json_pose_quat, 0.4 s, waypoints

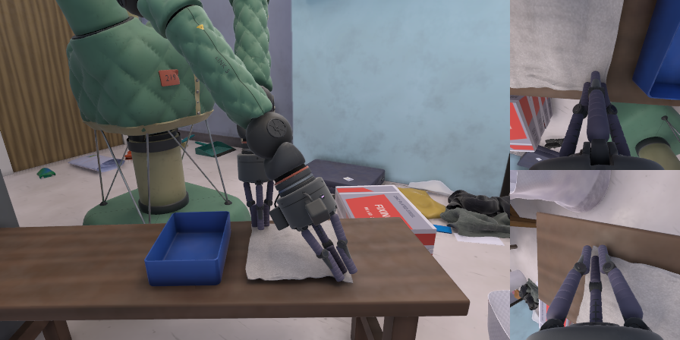R 743 -209 352, 56 -2 -83, -25 -96 -15, 14. L 540 -150 350, 12 -17 -98, -38 -92 11, 14. Camera 897 -624 674, -58 75 -33, 80 60 -5
{"right": {"position": [0.743, -0.209, 0.352], "rotation": [0.033, -0.945, 0.141, -0.291], "gripper": 0.014}, "left": {"position": [0.540, -0.150, 0.350], "rotation": [0.070, 0.976, -0.190, 0.077], "gripper": 0.014}}

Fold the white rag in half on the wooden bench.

{"right": {"position": [0.720, -0.220, 0.374], "rotation": [0.019, -0.965, 0.169, -0.201], "gripper": 0.022}, "left": {"position": [0.541, -0.148, 0.373], "rotation": [0.040, 0.979, -0.195, 0.043], "gripper": 0.022}}
